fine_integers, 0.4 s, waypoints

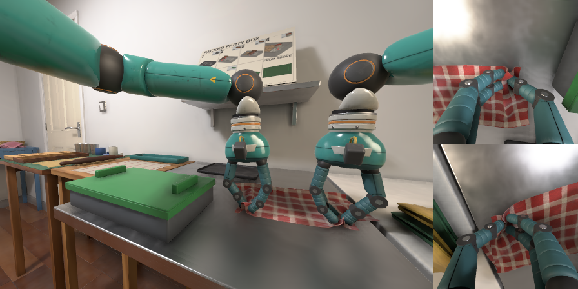R 496 -64 18, 1 4 -100, 17 98 4, 2, tips 0 -12 145, 12 10 147, -12 6 147. L 475 96 18, 0 -5 -100, -3 100 -5, 3, tips 0 11 145, 12 -10 147, -12 -9 147. Base. Head 24 4. Camera 177 37 159, 91 40 -7, 40 -92 0
49568,-6397,1757,2735,31239,697,248,0,-1160,14515,1152,965,14684,-1151,631,14689,47475,9551,1768,480,-31390,765,326,0,1095,14520,1152,-953,14689,-1151,-929,14717,0,0,0,4147,695

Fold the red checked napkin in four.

49598,-6300,1511,2719,31253,705,0,0,-460,14566,1152,149,14634,-1152,80,14685,47544,9303,1473,348,-31389,755,0,0,348,14564,1151,-87,14626,-1152,-20,14651,10,12,0,4146,698
